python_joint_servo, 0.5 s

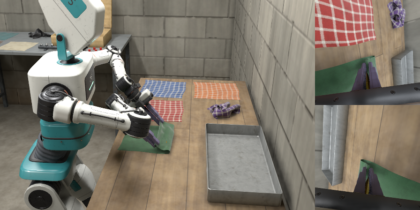R joints 78 4 -102 119 36 -107 28, 411 13 39, 68 -6 -73, -73 7 -68, 10. L joints 72 70 -99 143 22 -69 -7, 431 227 39, 68 -7 -73, 73 -7 68, 9. Torso joints 329. Base. Camera 432 -1441 876, -1 91 -41, 100 1 0
right.servo_j([1.359, 0.078, -1.789, 2.078, 0.624, -1.863, 0.492])
right.gripper.move(0.010)
left.servo_j([1.248, 1.217, -1.726, 2.498, 0.377, -1.210, -0.129])
left.gripper.move(0.009)
torso.move(0.329)
base.move(0.000, 0.000, 0.000)

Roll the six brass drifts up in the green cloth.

right.gripper.move(0.026)
left.gripper.move(0.026)
